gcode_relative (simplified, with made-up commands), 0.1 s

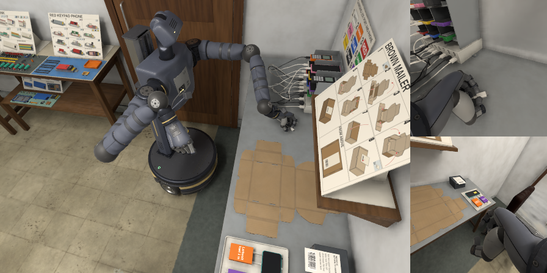R 417 -399 1041, 24 24 -94, 71 -70 0, 13, tips 17 28 106, 17 67 108, 6 43 74, -10 40 66, -22 39 60. L 711 87 776, 49 -19 -85, -38 -92 -1, 1, tips 18 -34 106, 19 -58 107, 6 -43 69, -10 -40 61, -21 -39 56. Base. Camera 768 -862 1804, -34 54 -77, 88 46 -6

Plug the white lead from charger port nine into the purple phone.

T1 G91 G1 X0.0 Y0.0 Z0.0 A0.0 B0.0 C0.0 S13.0
T2 G91 G1 X0.2 Y0.3 Z5.4 A0.2 B0.2 C0.1 S0.0
T2 M100 (little) -0.4 0.0 -0.9
